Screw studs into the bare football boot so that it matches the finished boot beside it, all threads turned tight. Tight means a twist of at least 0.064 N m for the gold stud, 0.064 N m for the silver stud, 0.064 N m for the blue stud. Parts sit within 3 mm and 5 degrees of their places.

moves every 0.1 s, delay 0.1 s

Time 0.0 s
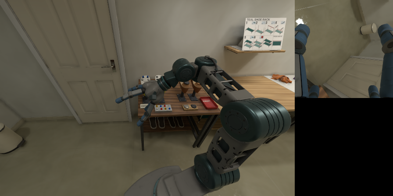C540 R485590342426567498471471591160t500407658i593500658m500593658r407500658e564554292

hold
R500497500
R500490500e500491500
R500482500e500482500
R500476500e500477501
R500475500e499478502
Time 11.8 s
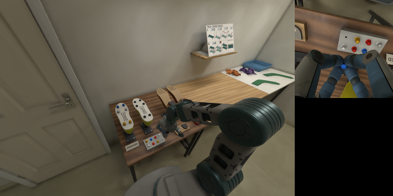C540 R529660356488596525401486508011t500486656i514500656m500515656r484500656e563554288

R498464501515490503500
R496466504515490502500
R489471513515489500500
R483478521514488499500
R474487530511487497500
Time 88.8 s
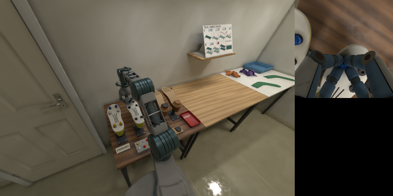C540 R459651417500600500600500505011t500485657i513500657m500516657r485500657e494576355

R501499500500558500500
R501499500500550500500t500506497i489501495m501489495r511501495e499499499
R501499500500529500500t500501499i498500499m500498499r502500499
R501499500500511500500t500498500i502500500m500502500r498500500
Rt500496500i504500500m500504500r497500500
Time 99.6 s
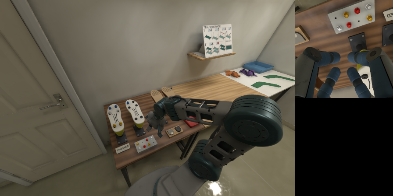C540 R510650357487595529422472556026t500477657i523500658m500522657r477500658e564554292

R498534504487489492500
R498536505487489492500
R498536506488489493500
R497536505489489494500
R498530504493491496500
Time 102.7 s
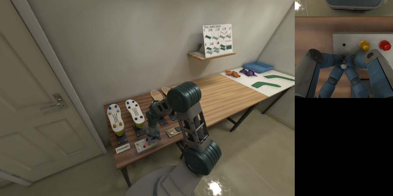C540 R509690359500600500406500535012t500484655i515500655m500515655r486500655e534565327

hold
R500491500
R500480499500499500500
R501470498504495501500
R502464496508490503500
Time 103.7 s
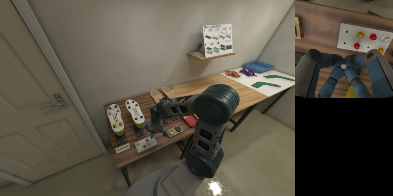C540 R509666358491598520402488514012t500484655i515500655m500515655r486500655e551555305

R502466496515490503500e529498460
R501465496516490502500e527499463
R499465498515489501500
R494467505514488499500
R487472512512486497500
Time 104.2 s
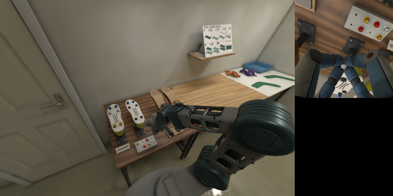C540 R510648356480588543402482491012t500484655i515500655m500515655r486500655e567554286

R477482523509485494500
R469490532505485492500
R465497538502486490500
R464500538500486490500
R467501535496487490500
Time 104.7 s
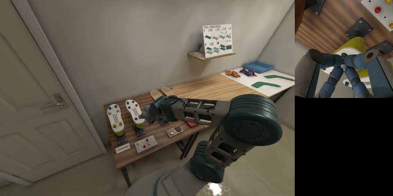C540 R497639369477584548407496464012t500484655i515500655m500515655r486500655e561553294

R471501532492489489500
R473501530490490489500
R474501527488490490500
R476500526488490491500
R476500527488490491500
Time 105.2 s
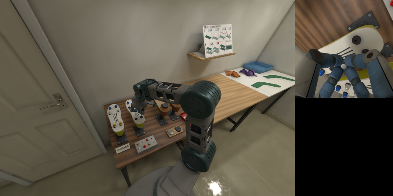C540 R482640385486594531417506445012t500484655i515500655m500515655r486500655e540557316

R475501527488489492500
R474501528488489492500
R475501528489489493500
R475501527490489495500
R480501522493491497500
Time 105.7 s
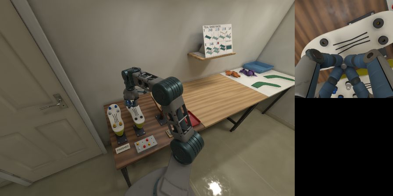C540 R470640398497600507430503429012t500484655i515500655m500515655r486500655e518566339

R487500515497494498500
R493500507
hold
R500500501500500500500
hold
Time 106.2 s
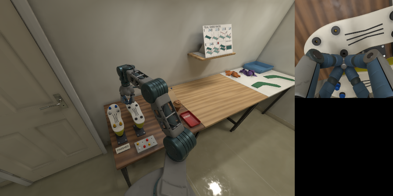C540 R463641405500600500437500422012t500484655i515500655m500515655r486500655e508573348

hold
R500507500
R501514500
R501519500
R500518500
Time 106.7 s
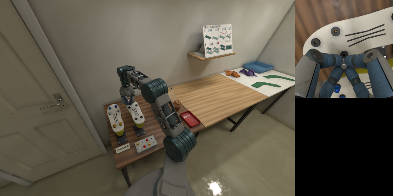C540 R464643405500600500438500422012t500484655i515500655m500515655r486500655e508573348

R499514500
R500509500e502505501
R501506500
R501505500500504500500
R500504500500521500500
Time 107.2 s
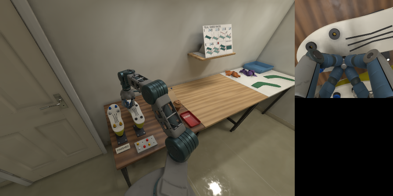C540 R464650405500600500438500422012t500484655i515500655m500515655r486500655e508575349

R500503500500541500500t500504498i489500495m501488495
R501502500500551500500m501488494
R501502501500554500500m501488494
R501502501499554500500m501488493
R501502501499554501500m501488493
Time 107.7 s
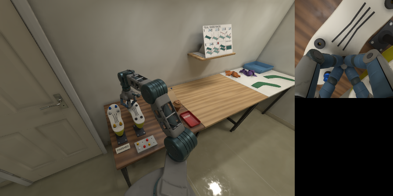C540 R464650405500600501403500477012t500485655i515500655m500516656r486500655e508574349

R500502501500554500500m501488493e500501500
R500502501500555500500m501488494
R501502501500555500500m501489494
R501502501500554500500m501489494
R501502501500554500500m501489494
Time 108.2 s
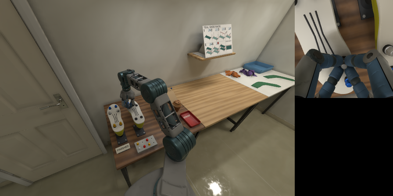C540 R463650405500600500426500567012t500485655i515500655m500516655r486500655e507573349

R501502501500554500500m501488494
R501502501500555500500i489501494m501488494
R501502501500555500500i489501494m501488494
R501502501500554500500i489501494m501489494
R501502501500554500500i489501494m501488494r509501495e500500500
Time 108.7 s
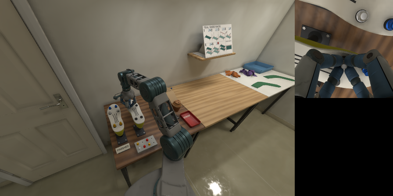C540 R463650405500600500512500599012t500485655i515500655m500516655r486500655e506571348

R501502501500554500500i489501494m501488494r509501495
R501502501500554500500i490501494m501488494r509501495
R501502501500555500500i490501494m501489494r509501495
R501502501500555500500i490501495m501488494r510501495
R501502501500554500500i490501495m501488494r510501495
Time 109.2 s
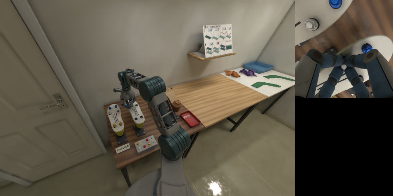C540 R463650405500600500588500547012t500485655i514500655m500515655r485500655e505570348

R501502501500554500500i490501495m501488494r510501495
R501502501500554500500i490501495m501488494r510501495e499499500
R501501501500552500500i490501495m501488493r510501495
R501499501500539500500i490501495m501488493r510501495
R501498501500523499500i490501495m501488493r510501495
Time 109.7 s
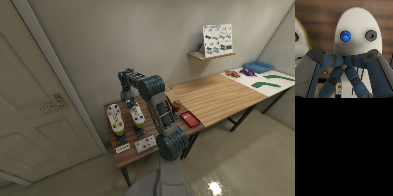C540 R463650405499600500590501456012t500485655i514500655m500515655r485500655e504568347

R501498501500511500500i490501495m501488493r510501495
R501498501500504500500i490501496m501488494r510501495
Ri491501496m501488494r510501495
Ri491501496m501488494r511501495
Ri491501495m501489494r511501495
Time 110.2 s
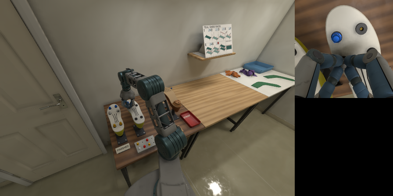C540 R464650405500600500578500437011t500485655i514500655m500515655r485500655e504568347

Rt500502499i495501497m501494497r506501497
R501499501500502500500t500499500i501500500m500501500r500500499
Rt500498500i503500500m500503500r498500499
R500500501500499500500t500496500i505500500m500505500r496500499
R500500500500486500500i504500501r497500500
R500500500500464500500
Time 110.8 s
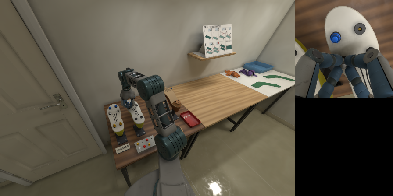C540 R464649405500600500577500437015t500483655i516500655m500517655r482500655e504568347

R500500499500449500500t500498501i504500501m500502501r498500501
R500500500500443500500t500497501i505500501m500503501r497500501
R500500500500442500500t500496502i505500502m500504502r496500502
R500500500500442500500e505505502
R500500500500442500500t500498501i502500501
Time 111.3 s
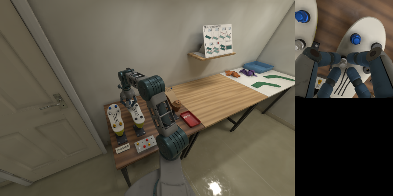C540 R464649405500600500599500515024t500478656i522500656m500522656r478500656e504569347

R500500500500443500500m500502501
R499500500500443500500i501500500r499500500
R499500500500442500500
R501500500500442500500t500499500
R501500500500442500500
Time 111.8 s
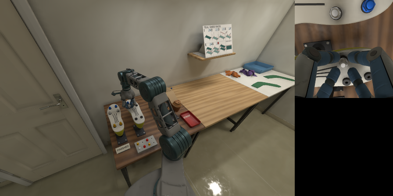C540 R464649405500600500537500593029t500476657i524500657m500524657r476500658e506571348

R500500500500443500500e504506502
R500500500500443500500
R500500500500443500500
R500500500500442500500
R500500500500442500500
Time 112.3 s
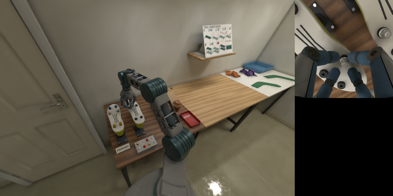C540 R464649405500600500439500580030t500475657i524500657m500524657r476500658e507572349

R500500500500442500500
R500500499500443500500
R500500499500443500500
R500500500500442500500e502506501
R500500501501442500500
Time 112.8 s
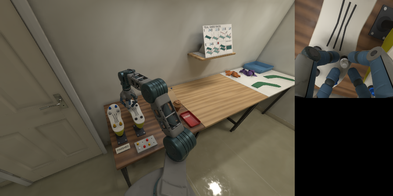C540 R464650405500600500401500488030t500475657i524500657m500524657r476500658e508573349

R500500500501443500500t500501500i498500499m500498499r502500499
R500499500500443500500t500504498i492500497m500492497r508500497
R499500500500442500500t500501500i498500499m500497499r503500499
R500501500500442500500t500504498i493500497m500492497r508500497
R500502499501442500500t500508497i488500495m500488495r512500495
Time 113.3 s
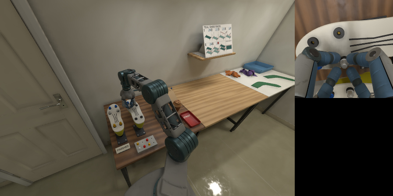C540 R464649405500600500460500409023t500478656i520500656m500520656r481500656e509575349

R500502500501443500500t500499501i502500501m500501501r499500501e502506500
R501502501500455500500t500500501i500500501m500499500r501500500
R501501501500475500500t500498501
R500501500500491500500t500503499i496500499m500496499r504500499
R500501500500497500500t500503499i495500498m500494498r505500498
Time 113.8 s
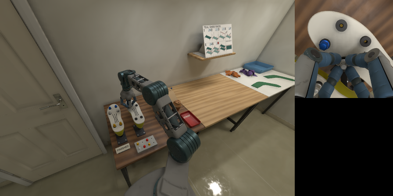C540 R463650405500600500540500409018t500480656i517500655m500517655r483500655e509577349

R501501500500510500500t500504498i495500497m500493497r506500497
R501501500500533500500i494500497m500493496r507500496
R500501500500551500500t500503499i493500497m500492496r508500496
R500501501500558500500t500503499i493500497m500491496r510500496
R500500501500558500500t500504498i492500496m500490495r511500495
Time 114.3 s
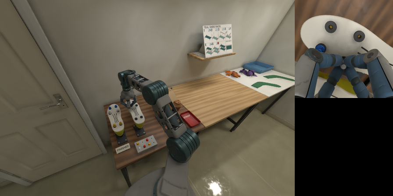C540 R464650405500600500504500400012t500484654i514500654m500515655r484500655e509576349

R500501501500558500500t500504498i492500496m500489494r512500494e499500501
R500501501500558500500t500505498i490500495m500488494r513500494
R500501501500558500500t500504498
R500501502499558500500m500488493r513500493
R501501502500558500500
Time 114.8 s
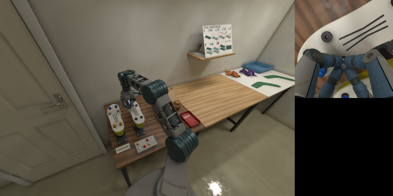C540 R463650405500600500416500446011t500485654i513500654m500515655r485500655e508575349

R501501502500558500500
R501501501500558500500e499499500
R501501502500558500500
R501501501500558500500m500489494
R501501501500558500500i489500494
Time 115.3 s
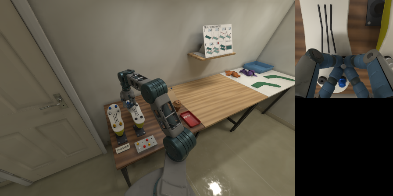C540 R463650405500600500411500545010t500485654i514500654m500514654r486500655e507573349

R501501501500558500500
R501501501500558500500
R501501501500558500500e500501501
R502501501500558501500
R502501501500558501500
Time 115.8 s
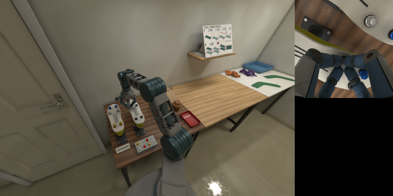C540 R463650405500600500493500600010t500485654i514500654m500514654r486500655e506572348

R501501501500558500500m500490495r511500494
R501501501499558500500t500499500i496500497m500496498r505500497
R501501501500558500500t500497502i500501500m500500501r502500499
R501501500500557500500
R501501500500557500500t500499501
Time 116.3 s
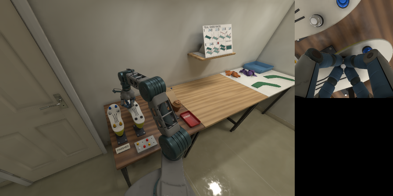C540 R463650405500600500583500556012t500483655i514500654m500515655r485500655e505570348

R500502500500558500500t500501500m500498499
R500501500500558500500t500502499i498500499m500497498r504500498e498499500
R500501501500558500500t500503498i496500498m500496497r505500497
R500501501500546500500t500501499i498500499m500498499r503500499
R499501501500525500500t500499500i501500500m500500501r501500500
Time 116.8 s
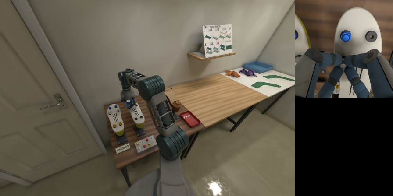C540 R464650405500600500591500458013t500482656i514500654m500515655r484500655e504569348

R500501501500508500500t500496502i506500503m500504502r496500502
Rt500501500i500500501m500498499r502500499
R499501501500500500500t500505498i493500497m500491495r508500496
Rt500499501i504500502m500504501r497500501
Rm500506502r495500502
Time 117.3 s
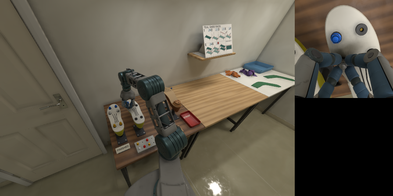C540 R464651405500600500579500438014t500482655i515500655m500516655r483500655e504568347

Rt500492503i511500503m500510503r491500503
R500500500500499500500t500495501i507500501m500507501
R500500499500494500500i504500500m500503500r497500500
R500500499500476500500
R500500500500457500500
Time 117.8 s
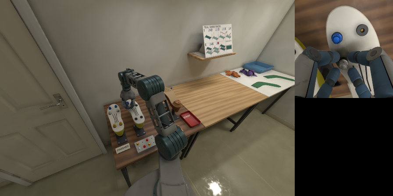C540 R464650405500600500581500441030t500476658i524500657m500524658r475500658e504568347

R501500500500446500500
R501499500500444500500
R500499500500443500500e505505502
R500500500500442500500
R501501500500442500500
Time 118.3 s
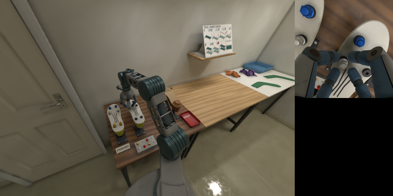C540 R464650405500600500596500527029t500476658i524500657m500524657r476500657e505570348

R500500500500442500500
R499500500500443500500
R500500500500443500500
R500500500500442500500
R500500500500442500500e503506502
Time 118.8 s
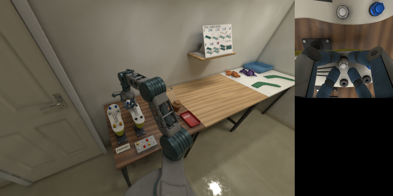C540 R464651405500600500526500597029t500476658i524500657m500524657r476500657e506571348

R500500500500442500500
R501500500500443500500
R500500500500443500500
R499500500500443500500
R500500500500442500500
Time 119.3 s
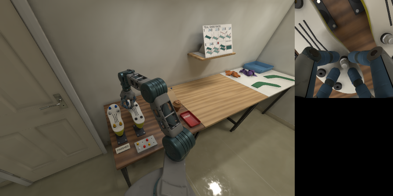C540 R464650405500600500430500572029t500476658i524500657m500524657r476500657e507573349

R500500500500442500500
R500500500500442500500e502506502
R500500500500443500500
R501500500500443500500
R500499500500442500500t500504500i496500500m500496500r504500500
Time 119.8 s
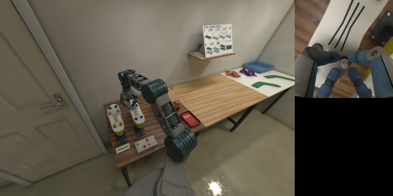C540 R464650405500600500403500476029t500476658i524500657m500524657r476500657e508575349

R499500500501442500500t500504498i495500498m500495498r505500498
R500500500501443500500t500503500i497500500m500497500r503500500
R500500500500443500500t500504498i495500498m500495498r505500498
R500500500500442500500t500500501i500500501m500500501r500500501e502505501
R500500500500442500500t500503499i495500498m500495498r505500498
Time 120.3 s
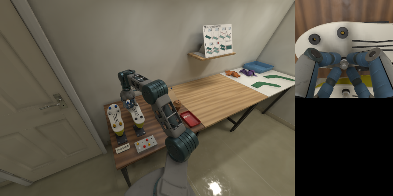C540 R463650405500600500471500404021t500480657i520500656m500520656r480500656e509575349

R501500500501446500500t500505498i491500496m500491496r509500496
R500500500501464500500t500510495i485500493m500485493r514500493
R500500500500484500500i487500494m500486493r514500493
R500500500500495500500r514500493
R500500500500502500500i489500494
